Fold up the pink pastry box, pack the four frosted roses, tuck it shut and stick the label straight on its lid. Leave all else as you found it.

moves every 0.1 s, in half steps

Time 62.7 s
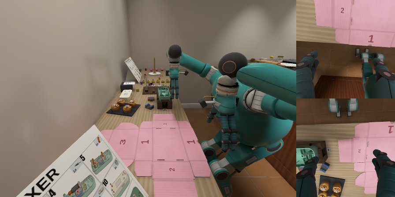C523 R541572441500600499498499400126t500425646i512574647m488574647e555528513 L566576347500600499501501600126t500575645i512426647m488426647e623541305

hold
R500494500e496506499 L500494500
R500482500e488516495 L502482500e495496497
R502466500500500502500e485512491 L502466500500500502500e491488498
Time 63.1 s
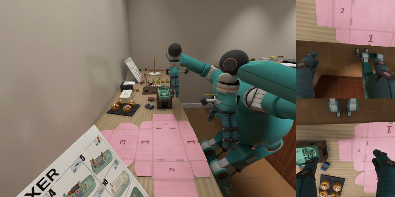C523 R541569441500600499498499400126t500425646i512574647m488574647e554529513 L567574347500600499501501600126t500575645i512426647m488426647e622541305

R502452500e491498488 L500452500e492474500
R500444500e495488487 L500446500e492466502
R500452500e498484490 L502452500e494464501
R500456500e500478492 L500456500498500500500e500458502
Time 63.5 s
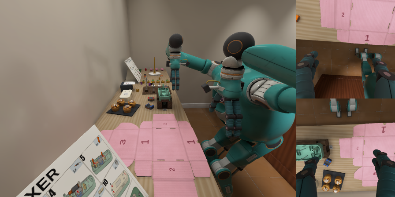C523 R541558441499600500498500400126t500425646i512574647m488574647e553527510 L567563347499600499501501600126t500575645i512426647m488426647e621534305

R500460500500500502500e502476493 L500460500e502458501
R500464500e503478495 L500464500e504460501
R500464498e504478493 L500462500e506458500
R500466500e504478493 L500464500e506456500
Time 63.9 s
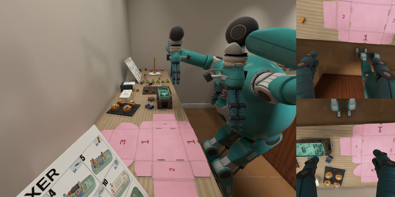C523 R541549441498600500498500400126t500425646i512574647m488574647e553522508 L567554347499600499501501600126t500575645i512426647m488426647e621525305

R500470500500500498500e507482494 L498468500e509452502
R498484500e505492495 L498482500e513452501
R496498501500500498500e501508496 L498498499500500498500e506474500
R498506499
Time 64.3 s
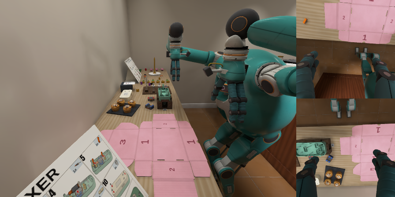C523 R541547441500600499498499400126t500425646i512574647m488574647e554520507 L567552347500600499501501600126t500575645i512426647m488426647e623516306

hold
hold
hold
hold
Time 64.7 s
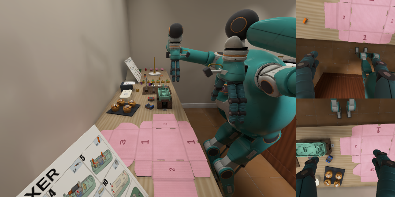C523 R541547441500600500498500400126t500425646i512574647m488574647e554521507 L566551347500600499501501600126t500575645i512426647m488426647e623517306

hold
hold
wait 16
R498500500498500500500
R495500497496502501500
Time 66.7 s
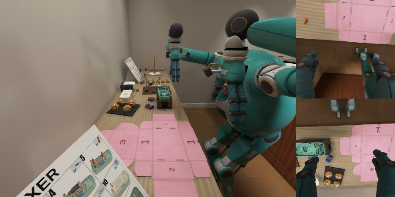C523 R541547441499600499498499400126t500425646i512574647m488574647e554521507 L566551347500600499501501600126t500575645i512426647m488426647e623517306

R490502494495502503500
R485506491491504506500
R481506488488506509500
R474506486484506510500
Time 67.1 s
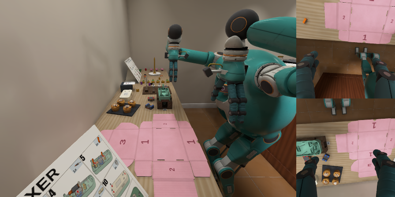C523 R537548438494599492494491401126t500425646i512574647m488574647e554522509 L566551347500600499501501600126t500575645i512426647m488426647e623517305

R469506485481506513500e501508520
R463504483479508516500e502508524
R458502482475508517500e503510526
R454500481474506519500e503514528
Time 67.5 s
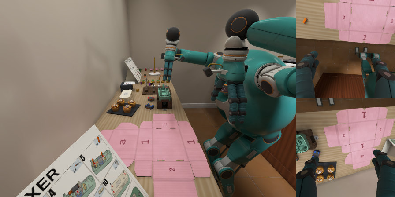C523 R528549434482595476491474404126t500425646i512574647m488574647e554525513 L566551347500600499501501600126t500575645i512426647m488426647e623517305

R450494482471506524500e504516530
R446490483470508526500e506514533
R442482484468506527500e507516535
R441476486466504529500e507520535
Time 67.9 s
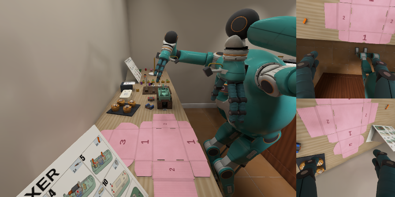C523 R515545430463582456494451413126t500425646i512574647m488574647e555527520 L566551347500600499501501600126t500575645i512426647m488426647e623516306

R444472492465504534500e507524537
R447458493466502538500e513518542
R452454498467498539500e515518544
R459448500465496542500e515520544
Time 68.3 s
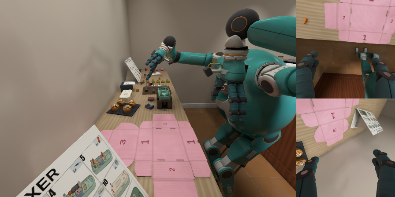C523 R504536428443555439511431428126t500425646i512574647m488574647e558532529 L566551347500600499501501600126t500575645i512426647m488426647e623516306

R470446504466492544500e518522545
R483440506468488545500e520520546
R499434511471486549500e522518544
R514438513473482548500e524520545
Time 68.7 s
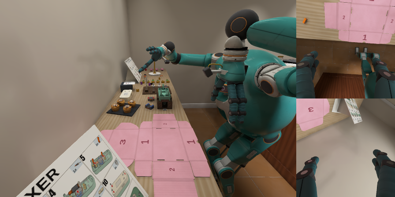C523 R501522430437518425541426447126t500425646i512574647m488574647e562536538 L566551347500600499501501600126t500575645i512426647m488426647e623517305

R532438512476478550500e525518543
R548446510480474551500e527516543
R565452504482470550500e526512537
R582448500487466555500e522504529
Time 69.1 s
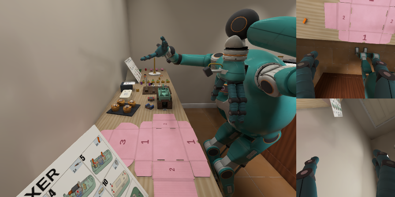C523 R511510431450489414572439466126t500425646i512574647m488574647e567539548 L566551347500600499501501600126t500575645i512426647m488426647e623516305

R596444496497466569500e519496524
R604446496505468583500e515486519
R609464497513468590500e512480515
R608494501519468590500e512482515
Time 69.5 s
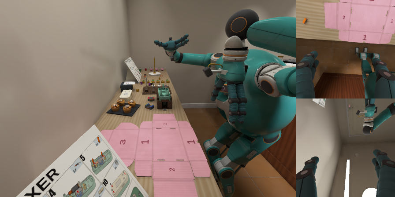C523 R537500431490473404599500490126t500425646i512574647m488574647e571536552 L566551347500600499501501600126t500575645i512426647m488426647e623516306

R604520504526468586500e514478515
R597542508532470585500e514480513
R583566516535472582500e513482511
R562584525540472576500e514482513
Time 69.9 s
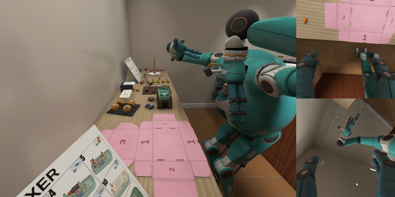C523 R557511433521501402580558517126t500425646i512574647m488574647e574532556 L566551347500600499501501600126t500575645i512426647m488426647e623516306

R539588533544476573500e513478511
R517588541545480571500e513478509
R498586548546482569500e510480506
R481580556547486564500e513480509
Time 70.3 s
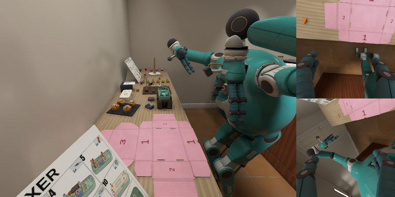C523 R560531443522545413538578550126t500425646i512574647m488574647e577528558 L566551347500600499501501600126t500575645i512426647m488426647e623516306

R469574566548488558500e513482509
R461564572549492554500e512482507
R453552574550496549500e510484506
R449540577546498544500e512480505
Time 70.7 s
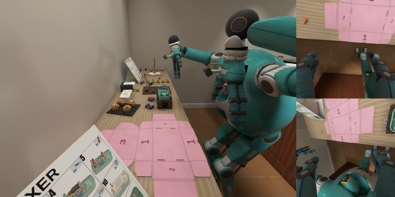C523 R550545459502577437506563577126t500425646i512574647m488574647e580525560 L566551347500600499501501600126t500575645i512426647m488426647e623516306

R448530579545500538500e512484507
R450520579544502534500e510486506
R453508576541504531500e507488502
R459502572538506527500e507492504
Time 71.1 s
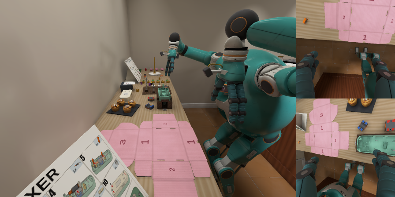C523 R539549477480591463495536593126t500425646i512574647m488574647e582522561 L566551347500600499501501600126t500575645i512426647m488426647e623516306

R462496568533506525500e510490506
R468494562530506521500e507492502
R473490554525506516500e504494501
R478488545520506513500e505494503
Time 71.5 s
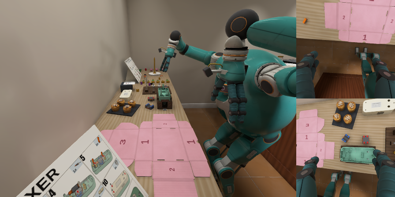C523 R532547491466592483495516599126t500425646i512574647m488574647e584520562 L566551347500600499501501600126t500575645i512426647m488426647e623516306

R483490537518506512500e505494503
R489492530515506509500e502496501
R493494520510504506500
R495496512505502503500
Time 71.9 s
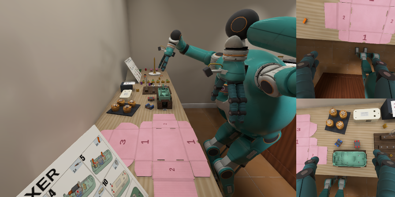C523 R529546497460591493498507600126t500425646i512574647m488574647e585519563 L566551347500600499501501600126t500575645i512426647m488426647e623517305

R497498505502500501500
hold
hold
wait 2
L498500500502498500500
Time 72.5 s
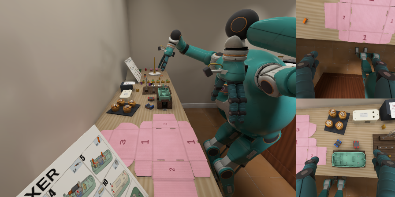C523 R529546497459591494498506600126t500425646i512574647m488574647e585519563 L566551347500600499501501600126t500575645i512426647m488426647e623517305

L498502499502498501500
L495502497501498504500
L493502498501496504500
L491504498503494503500e497510497
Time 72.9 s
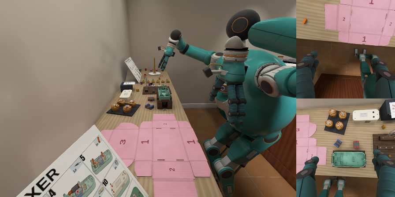C523 R529546497459591494498506600126t500425646i512574647m488574647e585519563 L565552347498600500498500600126t500575645i512426647m488426647e623517305

L489506497503494503500e495516495
L487504497503496505500e495518495
L485506500503494505500e495518495
L484506502504494507500e493520496
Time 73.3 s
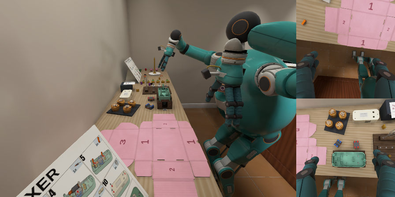C523 R529546497459591494498506600126t500425646i512574647m488574647e585519563 L562553347494600503494497600126t500575645i512426647m488426647e622521304

L480508503504494507500e491520496
L477508506506494507500e489520497
L475508508506494509500e485524498
L472508511506496509500e481524499
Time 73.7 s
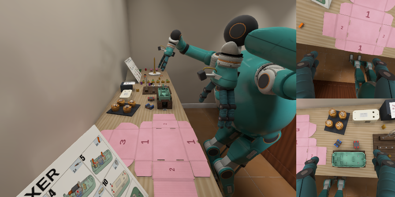C523 R529546497459591494498506600126t500425646i512574647m488574647e585519563 L557555348488599507491492599126t500575645i512426647m488426647e619525304

L471508516506498507500e476518502
L468506521506498507500e472518503
L467504525506498509500e470522504
L466504529504498509500e465518507
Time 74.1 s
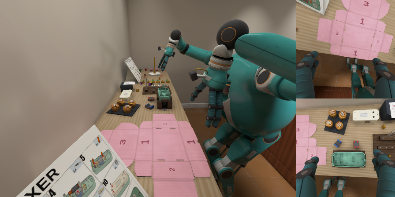C523 R529546497459591494498506600126t500425646i512574647m488574647e585519563 L550556353482598511490487599126t500575645i512426647m488426647e614529304

L467502533504500507500e461512510
L466498536504502507500e462508512
L467496539502502508500e462504512
L467494541500502508500e458502515
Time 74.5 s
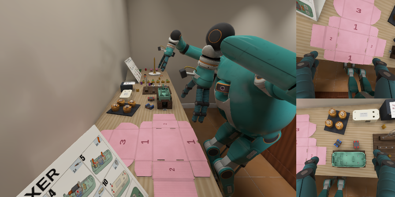C523 R529546497459591494498506600126t500425646i512574647m488574647e585519563 L542555361477597512492485599126t500575645i512426647m488426647e605531307

L468490543501504510500e461496516
L470492545500504508500e465492515
L472488544498504509500e462486520
L476486543498504509500e466486519
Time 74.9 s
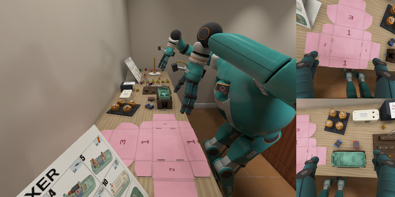C523 R529546497459591494498506600126t500425646i512574647m488574647e585519563 L536553371471595512496486599126t500575645i512426647m488426647e596530311

L477486541498504509500e468482521
L481486538496504509500e472480520
L483484537496504509500e474480519
L486484535496504507500e479478516
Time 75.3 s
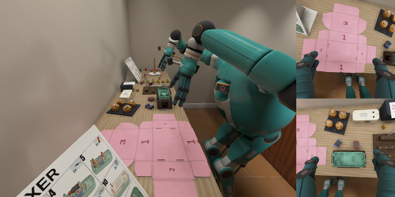C523 R529546497459591494498506600126t500425646i512574647m488574647e585519563 L531550380466593510500489599126t500575645i512426647m488426647e589526315

L487486530496504507500e482474517
L488486526496504507500e482480517
L491488523496502507500e485484512
L492490518497502505500e488484509
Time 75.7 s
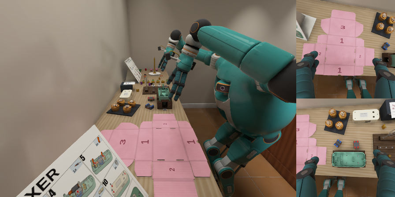C523 R529546497459591494498506600126t500425646i512574647m488574647e585519563 L529547385461592508503493600126t500575645i512426647m488426647e585521319

L493490514497502505500e490486511
L496494509e493490506
L500498506e497492503
L499498504
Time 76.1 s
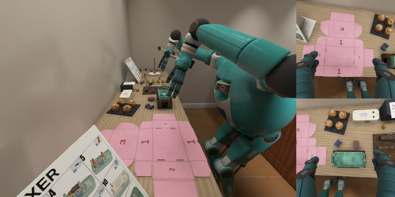C523 R529546497459591494498506600126t500425646i512574647m488574647e585518563 L528546387460591507503494600126t500575645i512426647m488426647e584519320

hold
hold
hold
R502500500t500503500i500497500m500497500 L501500498499500502500t500497500i500504500m500504500
Rt500512500i500488500m500488500 Lt500488500i500512500m500512500
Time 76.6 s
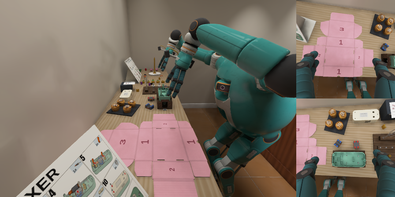C523 R529546497459591494498506600126t500426646i512573647m488573647e585518563 L528546387459591507504494600126t500574646i512427647m488427647e584519320

R502500501500502500500 Lt500488500i500512500m500512500
Rt500510499i500489499m500489499 Lt500490500i500511500m500511500
Rt500507499i500490499m500490499 Lt500493500i500511500m500511500
Rt500506500i500489500m500489500 Lt500494500i500511500m500511500
